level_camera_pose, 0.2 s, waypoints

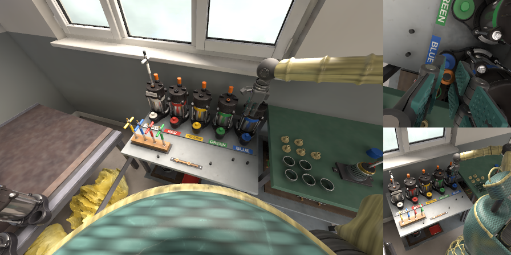R 313 513 544, -1 100 -1, 29 1 96, 17. Base. Camera 828, 0 77 64, 100 0 0
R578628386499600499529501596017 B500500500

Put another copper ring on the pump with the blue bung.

R589625395500600500529500596014
